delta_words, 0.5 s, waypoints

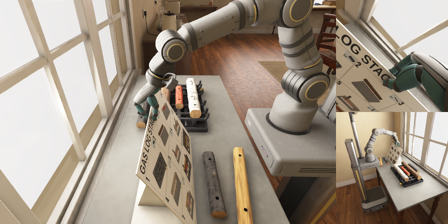R -53 338 468, 24 97 -1, -97 24 5, 0, tips 13 31 104, 18 43 106, 3 43 105. Base. Camera 1373, 0 56 83, 100 1 0

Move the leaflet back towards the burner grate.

R left 19 up 40 near 1 ccw 2 tipleft 13 open 17t501490499i500513499m499512500 B500500500
